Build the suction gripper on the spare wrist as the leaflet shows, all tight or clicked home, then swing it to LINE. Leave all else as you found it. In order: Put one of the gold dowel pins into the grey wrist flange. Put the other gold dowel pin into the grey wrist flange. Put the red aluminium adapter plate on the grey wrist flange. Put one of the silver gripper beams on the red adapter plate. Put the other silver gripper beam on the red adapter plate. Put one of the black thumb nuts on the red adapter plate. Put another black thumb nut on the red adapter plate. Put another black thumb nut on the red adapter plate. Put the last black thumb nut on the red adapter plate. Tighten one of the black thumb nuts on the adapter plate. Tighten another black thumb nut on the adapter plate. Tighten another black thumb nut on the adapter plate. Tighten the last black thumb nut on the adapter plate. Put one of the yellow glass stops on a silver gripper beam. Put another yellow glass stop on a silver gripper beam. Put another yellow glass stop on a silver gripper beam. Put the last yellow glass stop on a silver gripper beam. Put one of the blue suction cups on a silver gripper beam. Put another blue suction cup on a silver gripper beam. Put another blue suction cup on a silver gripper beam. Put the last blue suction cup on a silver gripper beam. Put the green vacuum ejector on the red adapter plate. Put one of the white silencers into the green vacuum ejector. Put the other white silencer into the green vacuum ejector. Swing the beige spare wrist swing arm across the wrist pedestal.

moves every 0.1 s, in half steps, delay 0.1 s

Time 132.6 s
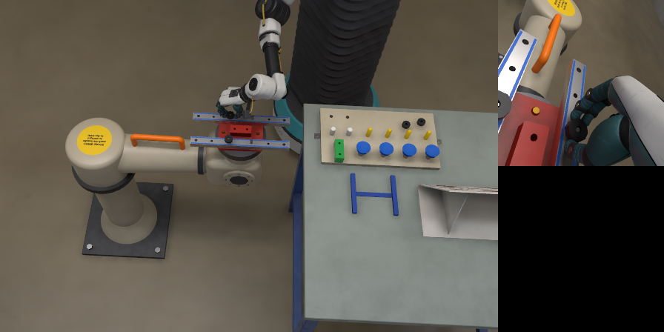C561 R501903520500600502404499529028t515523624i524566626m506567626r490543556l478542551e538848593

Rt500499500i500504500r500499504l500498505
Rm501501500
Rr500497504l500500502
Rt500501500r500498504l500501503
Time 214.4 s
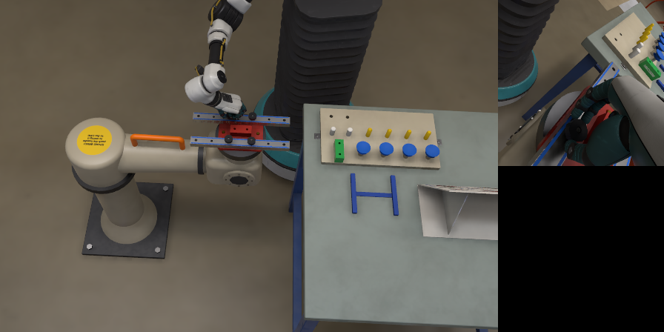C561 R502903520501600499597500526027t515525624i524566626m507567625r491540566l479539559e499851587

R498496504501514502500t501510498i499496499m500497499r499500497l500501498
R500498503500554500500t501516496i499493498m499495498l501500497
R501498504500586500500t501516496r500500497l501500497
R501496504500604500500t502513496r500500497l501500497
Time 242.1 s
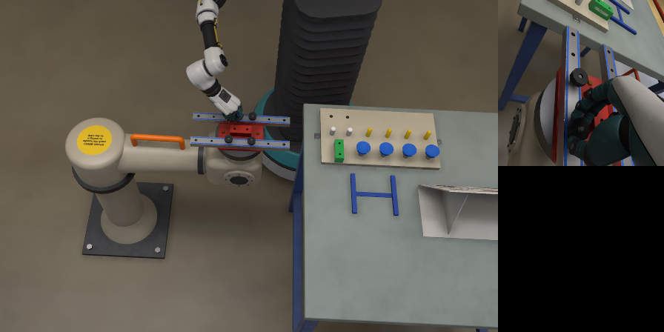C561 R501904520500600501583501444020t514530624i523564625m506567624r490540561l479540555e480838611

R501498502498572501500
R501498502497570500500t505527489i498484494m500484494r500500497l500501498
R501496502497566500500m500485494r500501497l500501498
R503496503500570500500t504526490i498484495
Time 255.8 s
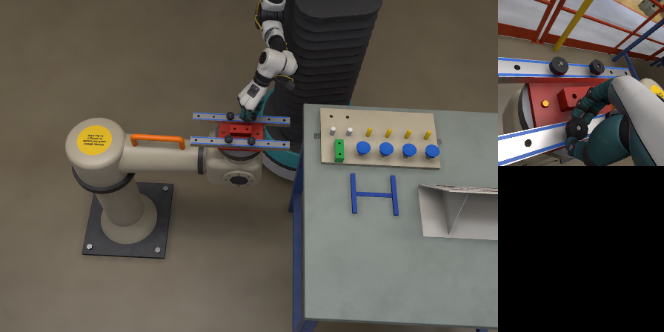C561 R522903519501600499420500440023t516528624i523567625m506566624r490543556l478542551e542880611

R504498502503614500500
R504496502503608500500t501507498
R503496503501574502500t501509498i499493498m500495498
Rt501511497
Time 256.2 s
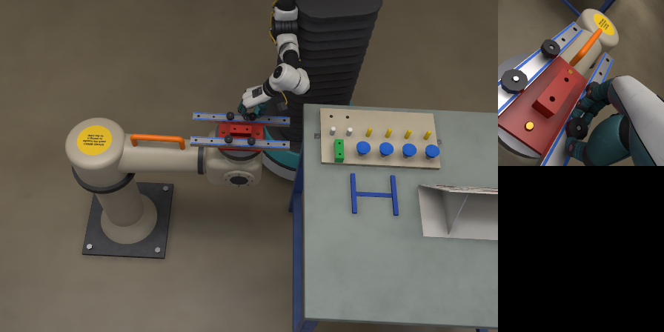C561 R522903519500600499400500504023t516528624i523567625m506566625r490543556l478542551e551877596

R504496505503508500500m500495498
hold
Rt501511497i499492498m500494498
R503496503500498500500t500506499i500496499m500497499
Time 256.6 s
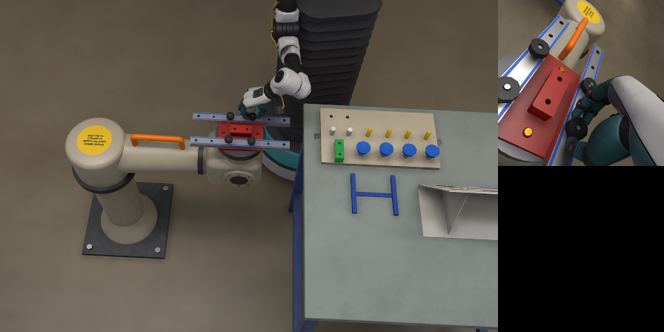C561 R522903519500600500400500508023t516529624i524567625m506566624r490543556l478542551e551876594

R503496503500496500500t500501500i500499500m500499500
R503496503500474500500t500498500i500502500m500502500
R503496503500438500500t500497500i499503500m500503500
R503498503500406500500
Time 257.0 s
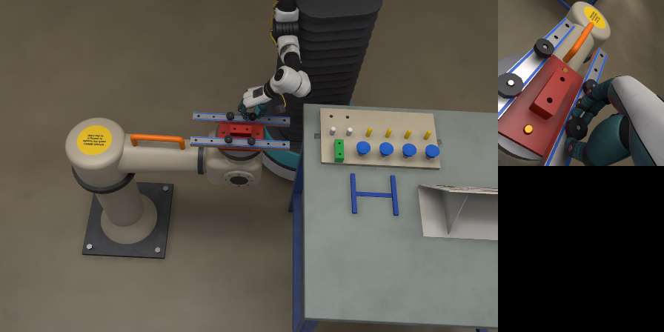C561 R522903519500600500401500488027t516527624i524569625m506568625r490543556l478542551e550878599

R503496503500392500500
R500496503500390500500
R500496503498390501500
R501498502498390501500
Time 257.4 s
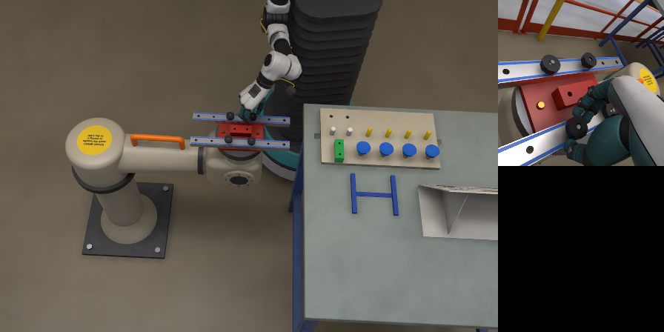C561 R521903519500600500435500424030t516525624i523570625m506569625r490543556l478542551e537879614

R503496500499390498500
R503496500499390498500
R503496500500392497500
R503498500502396499500
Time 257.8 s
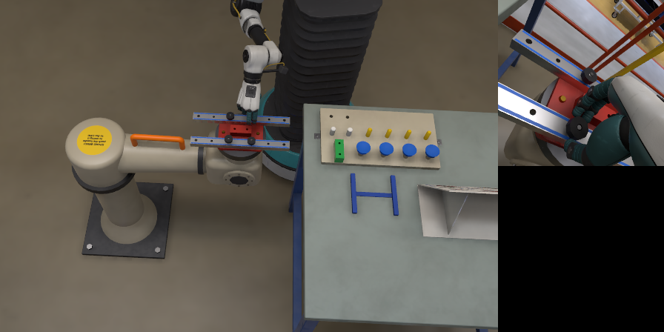C561 R521903519499600500505500400030t516525624i523570625m506570625r490543556l478542551e507868622

R502496499502400499500
R502496499500404497500
R499496498500406497500
R499496498499406498500
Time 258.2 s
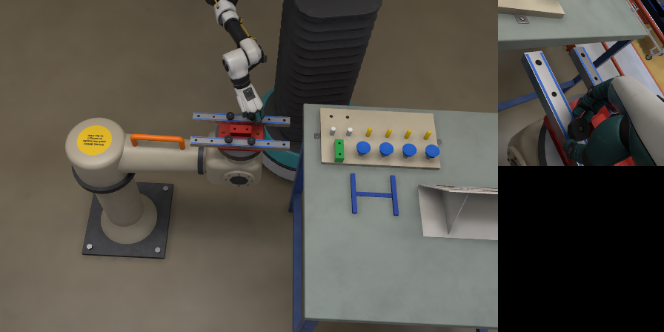C561 R521903519499600500566501425030t516525624i523570625m506569625r490543556l478542551e491854615

R500496497500400500500r500499502l500499501
R502496499502394499500
R502496499502392499500
R502496499502392499500t499501501i501498500m500499501r500498507l501498506
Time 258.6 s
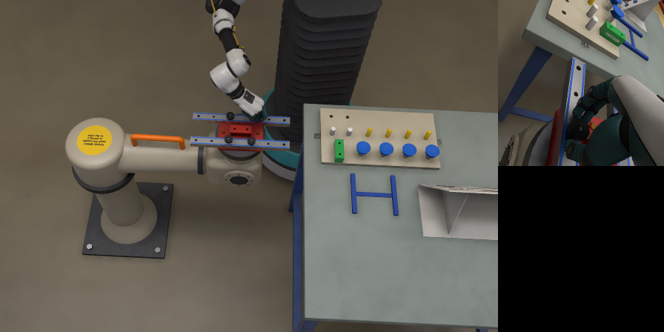C561 R521903519499600499599500486030t516525624i523570625m506569625r490542558l478541552e497856599

R504494499503414500500t499504500i500498500m500499500r500498508l501498508
R504494499503446500500t499500500i500499500m500500501
R501496502501480502500t500507498i500497499m500497499
R500496503501504502500t500519495i499492498m500492497r500501498l500500498
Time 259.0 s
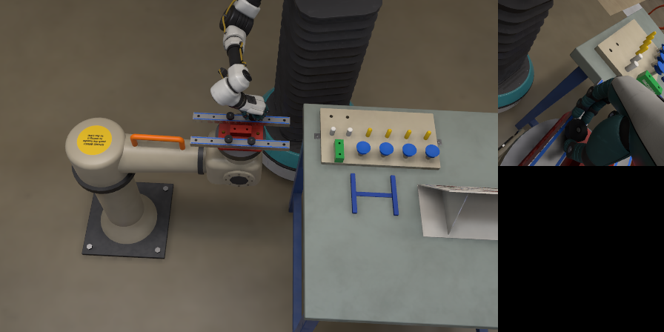C561 R521903519500600499596500527028t516525624i523568625m506568625r490540566l478539559e507859587

R501496504501540502500t502528490i499487496m499487495r500500497l501500497
R503496503500578500500t502525491i499490497m499490496
R503496503500602500500t502519494i499493498m500492497r500500497l501501497
R503496503500608500500t501517495m500492498r500500497
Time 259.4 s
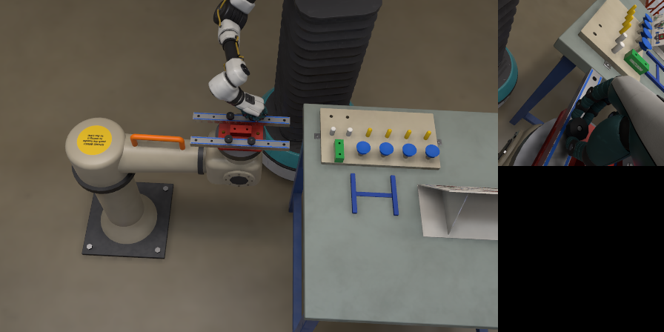C561 R521903519499600500599501484021t516529624i524565624m506566624r490540562l479539556e497856599

R503496503500604500500t501516496i499494499m500493498l500501498
R504496502499600498500t502514496i499495499m500494498r500501497l500500498
R504496502497594500500t502511497i499496499m500495498l500500498
R504498502498596501500t503509498i500497499m500496499r500501497l500501498
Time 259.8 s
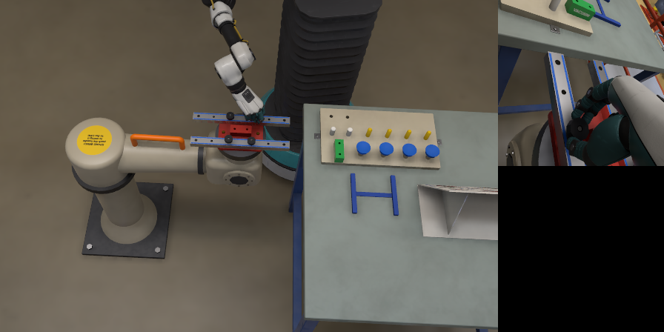C561 R521903519500600500566500425022t514529624i523566625m506567625r490541559l479540553e491853614

R504498502498598501500t503507498i500498499l500501498
R504498502500602500500r500501498
R503498500500606500500m500495498l500501499
R503498500498610501500t502508498i499495499m500493498r500501499
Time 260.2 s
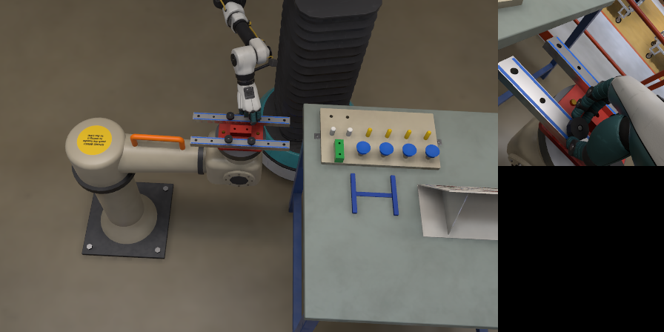C561 R521903519501600500504500400023t515529624i524567625m506568625r490542557l478541551e506867621

R503498500500612503500t502511497i499494499m500492497r500502499
R503498500501612502500t502513496i499493498m499492497
R503498500501612502500
R501498502501614502500t502512497i499494499
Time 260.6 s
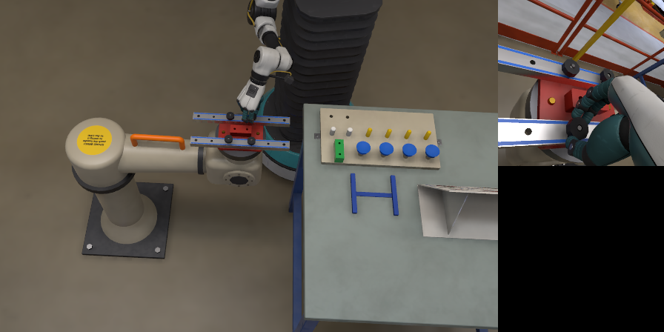C561 R522903519501600499434500425022t516529624i524566624m506567624r490543556l478542551e536879615

R503496503504614502500
R503496503504614502500
R503498500501610502500
R503496503501578502500t499510497m500494498
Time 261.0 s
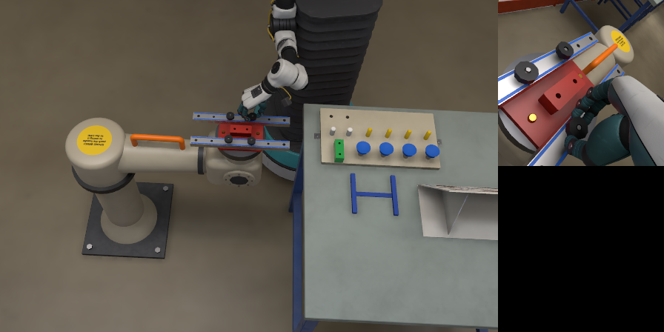C561 R522903519500600499400500492022t518529624i523566625m506567624r490543556l478542551e550878598

R503496503501536502500t499509497
Rt499509498i499495499m500495499
Rt499509498
hold
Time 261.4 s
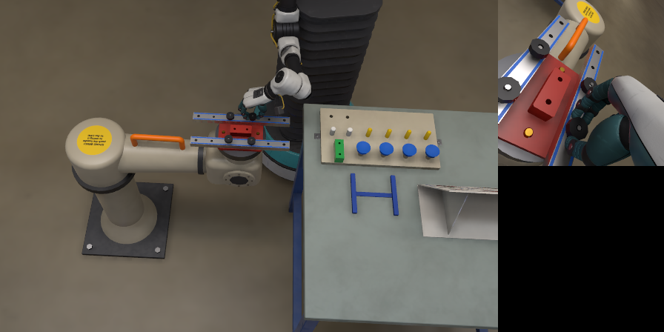C561 R522903519500600499400500508023t517529624i523566625m506567625r490543556l478542551e552876594

Rt500505499i500497499m500497499
R503498503500496500500t500501500i500499500m500499500
R503498503502476499500t500498500i500502500m500502500
R503498503502440499500t500496500i500504500m500503500
R501498504500406500500
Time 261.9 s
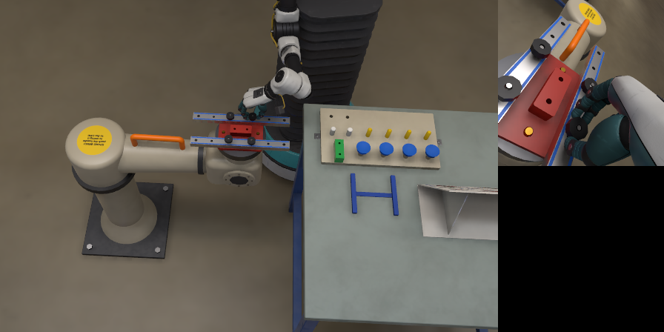C561 R522903519500600500400500497026t517527624i524568625m506568625r490543556l478542551e551878598

R501496504498392501500t500498500i500501500
R501494504498390501500t500499500r500499502l500499501
R501496502498390501500t499499500r500498504l501498503
R500496500499390498500t499498500i500501500m500501500r500499503l501497503
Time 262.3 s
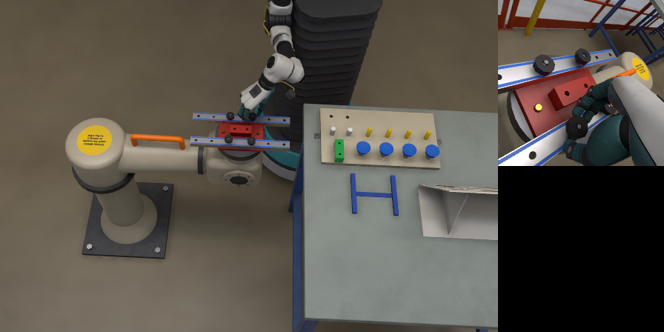C561 R522903519499600500427500432031t517525624i524570625m506570625r490543557l478541552e538879614

R502496499499388498500l501498503
R503494500499390498500t499499500r500500502
R503496500499392498500l500500502
R503496500499396498500
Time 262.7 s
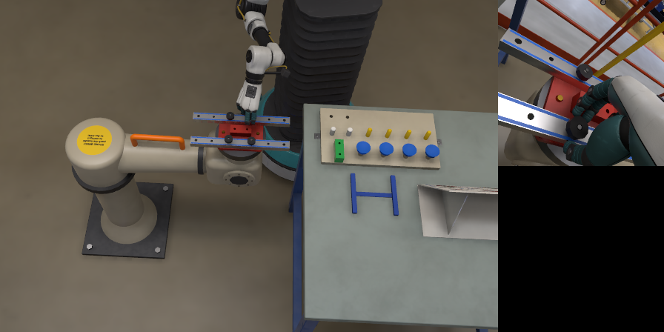C561 R521903519499600500493500400033t516523624i524571625m506571625r490542560l479539555e508869621

R503496500499398498500r500500502l500500502
R502494499500402497500
R500494497502404499500r500500502l501500502
R502494496500406500500r500500502
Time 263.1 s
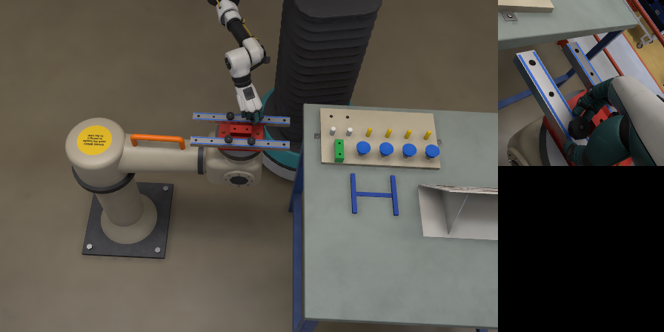C561 R521903520499600500558501419033t515523624i524571625m506571625r490542562l478539557e491854615

R503496497499400498500l500500502
R503494497500394497500r500500502
R503494497502390499500r500499501
R503494497502388499500i500499500m500499500r500499502
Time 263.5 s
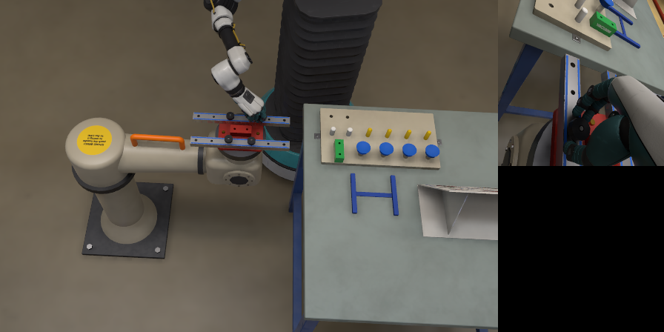C561 R521903519499600499596501474033t515523624i524571625m506571625r490542565l478539559e497856599

R504494499502408499500t500504500i500495500m500495500
R504494499502442499500
Rt500504500i500496500
R500496503501500502500t500507498i500497499m500498499r500500499
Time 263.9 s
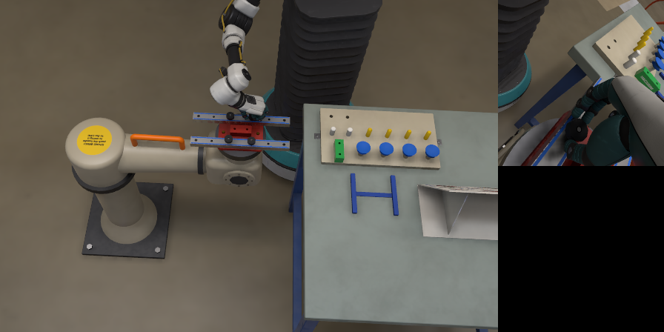C561 R521903519500600499596500526026t516525624i524567625m506567625r490541566l478539559e507859587

R501496504500536500500t501515496i499494498m500495498r500500497l501500497
R501496504500574500500t501516496i499493498m500494498
R501496504500600500500t502516496i499493498m500493498r500500497
R503496503500608500500i499492498r500500497l501501497
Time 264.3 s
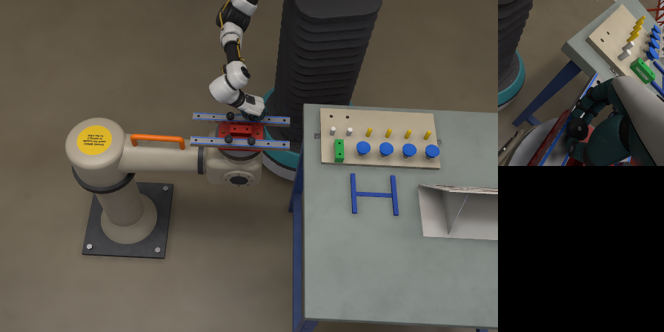C561 R521903519500600500600500495022t514529624i524566625m506566625r490541563l479539557e498857598

R504496505499604498500t503513497
R505496503499600498500t503511497i499493498m500494498r499500497
R504496502499596498500t503509498i499494499m500495499r499500497l500500498
R504496502498596501500t503507498i499496499m500496498l500500498
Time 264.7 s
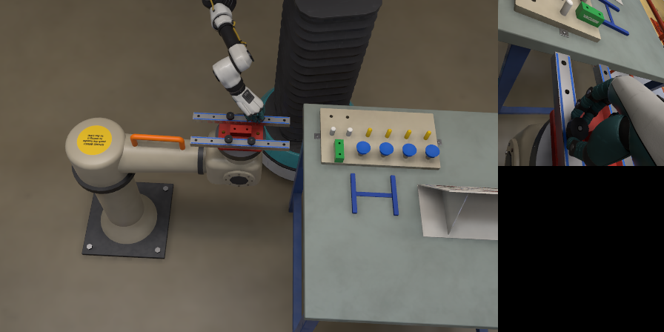C561 R521903519500600500573500432022t514529624i524566625m506566625r490541560l479540554e491853614

R505496503498598501500t503506499m500497499r500501497
R505498503498602501500t502504499i499496499l500501499
R504498502498604501500m500496499
R504496502500608500500i499495499r500501499
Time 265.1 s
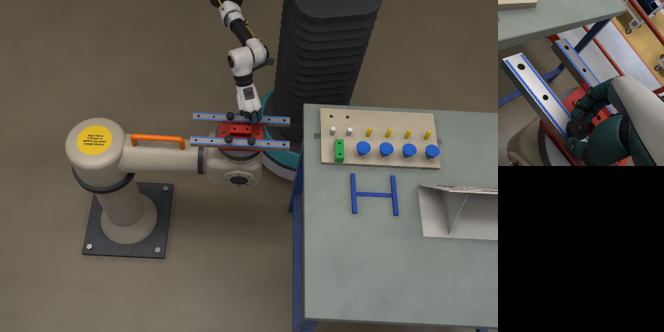C561 R521903519500600500515500401023t515529624i524567625m506567625r490541557l479540552e506867622

R504496502500612500500t502505499r500502499l500501499
R503498500501614502500t502506499i499494499
R504498502501614502500
R504498502501614502500
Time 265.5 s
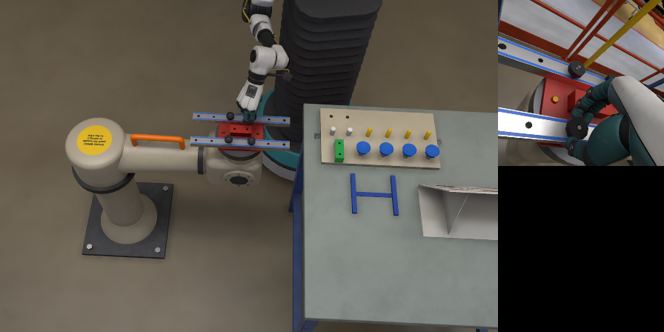C561 R521903519501600500443500418023t516528624i524567626m506566625r490543556l478541551e536879615

R504498502501612502500t502505499i499496499
R503498500501612502500t501503499m500497499
R503498500501612502500r500500501l500500501
R504496502501584502500t500503499r500499501
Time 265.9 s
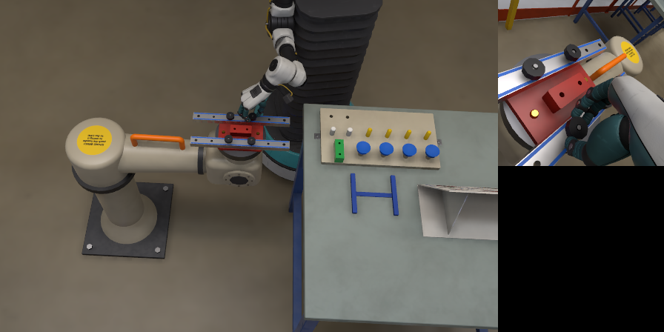C561 R522903519501600499402501480024t516528624i524567626m506566625r490543556l478542551e550878599

R504496502501542502500t501505499
Rt501507499i499494499m500496499
hold
Rr499501499l501500499
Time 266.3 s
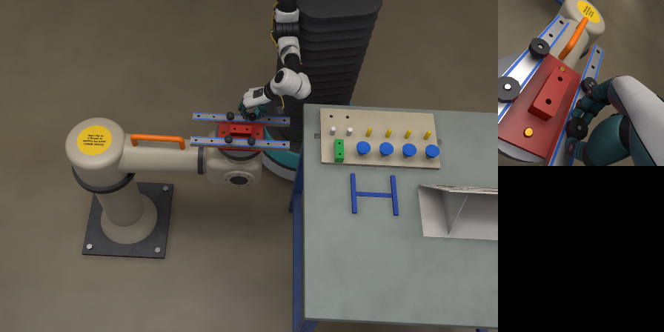C561 R522903519500600499400500508023t516528624i524567626m506566625r490542557l478541552e552876594

Rt500504499i499496499m500497499r500501499
R503496503500494500500t500501500i500499500m500499500r501500500l500501500
R503496503500480500500t500498500i500502500m500502500r500499501l500500501
R503498503500444500500t500496500i500504500m500504500
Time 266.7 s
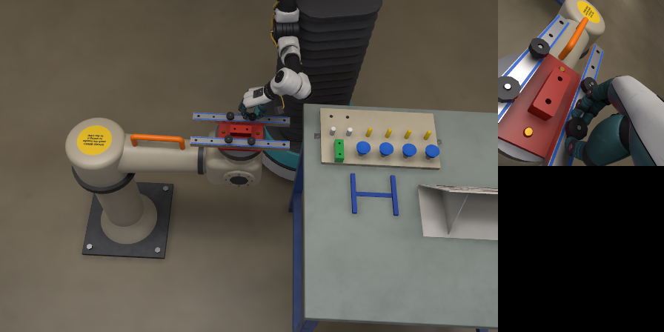C561 R522903519500600499400500505024t517528624i524568626m506566625r491543557l478542551e551877596

R503498503500412500500
R500496503500394500500t500497500
R500496503500390500500r500500501
R500496503498388501500t499499500m500501500r500500502l500498504
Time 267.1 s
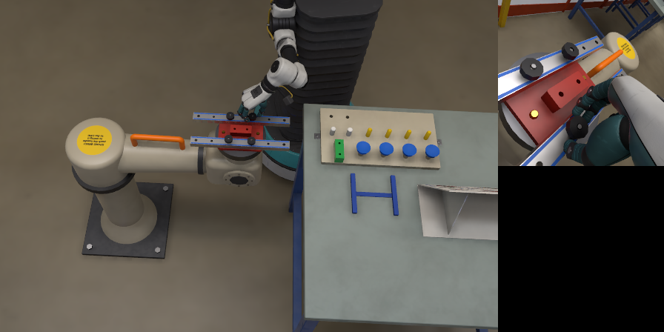C561 R522903519500600500414500449031t516524624i524571626m506570625r490542558l478541552e543880610

R501496502498390501500t499499500l500499503
R503496500500390500500t499499500r500497504l501498505
R503496500499390498500r500497504l501499504
R503496500499392498500l501499503
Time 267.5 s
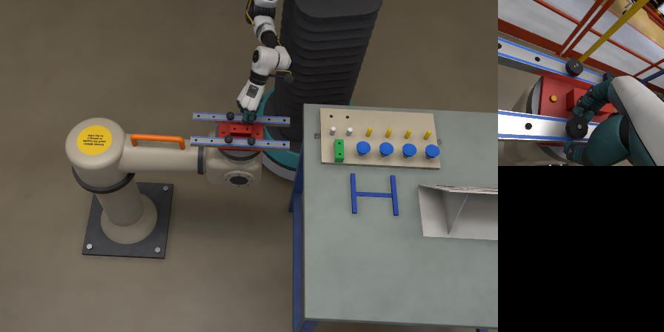C561 R521903519499600500473500404033t515523624i524571626m506571625r490540561l478539557e517873621

R501496502500394497500r500500502l500500502
R502496499500400497500r500500502
R500496497500404497500
R500496497502406499500r500501501
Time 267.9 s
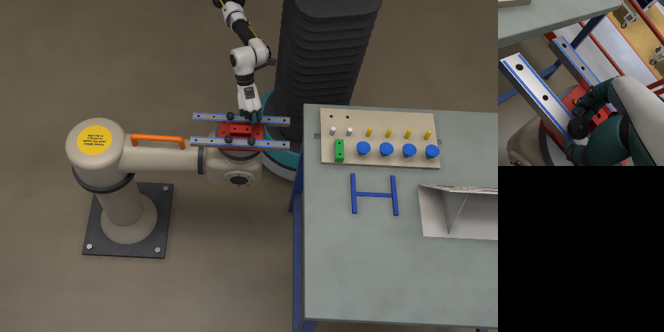C561 R521904520499600500543500410033t515523624i524571626m506571625r490539565l478539559e494857618

R500496497500404500500r500501501
R502496499502402499500
R500496497500396497500
R502494499500392497500
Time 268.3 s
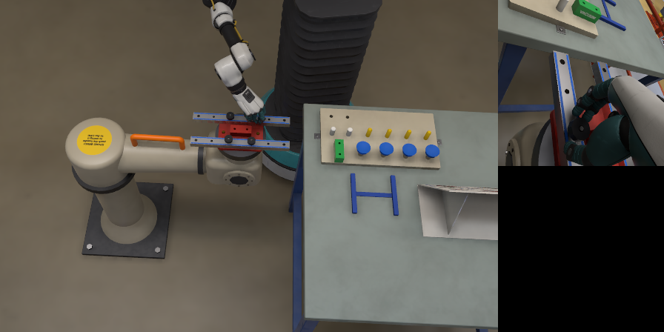C561 R521904519499600500589501455033t515523624i524571626m506571625r490540566l478539559e494855605

R502494499502390499500
R504494499503406500500t500505500i500494500m500495500
R504494499503438500500
Rt500501500i500498499m500499500
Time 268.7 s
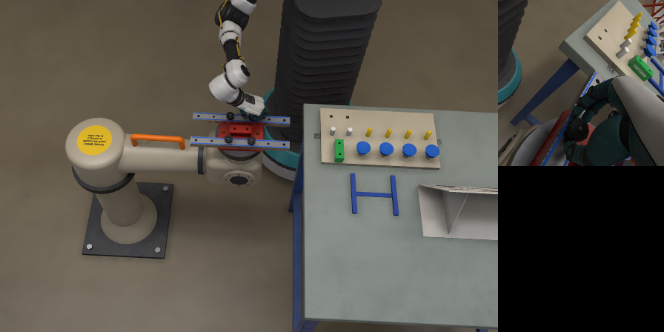C561 R521904519500600499598500521029t515525624i524568626m506569625r490540566l478539559e507859588

R500496503501498502500t500507499i500497499m500498499r500500499l501500499
R501496504500530500500t500508498r500500497l501500497
R501498504500570500500t500509498i499496499m500497499
R501496504500598500500r500500497
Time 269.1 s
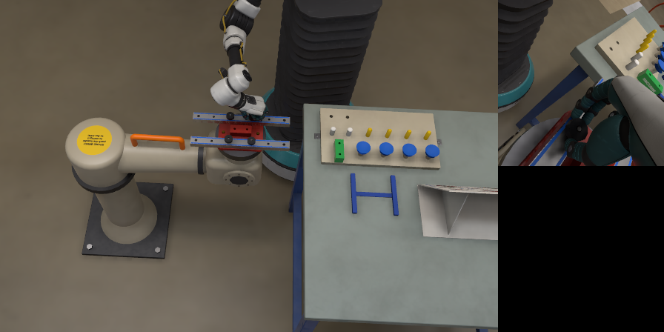C561 R521903519500600499599500514024t515527624i524566625m506567625r490540564l479539558e502858593

R503496503500608500500t501508498m500497499r500500497l501501498
R503496503499606498500t502509498i500496499m500496499l501501498
R504496502499602498500t503510497i500495499m500495498r500500497l500500498
R504496502499596498500r500500497l500500498
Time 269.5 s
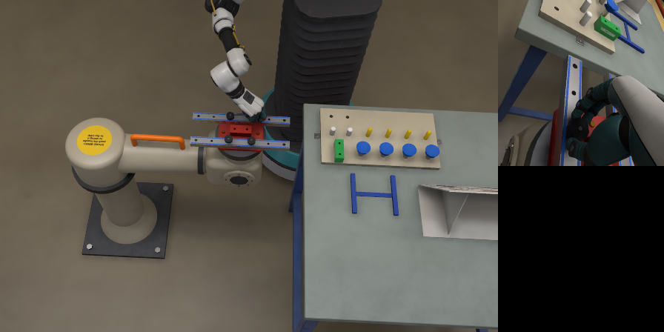C561 R521904519499600500584501446023t514529624i524566625m506567625r490540561l479540555e491853611

R504496502500596500500t503508498l500500498
R504496502498596501500r500501498l500501498
R504496502498602501500l500501498
R504496502498604501500
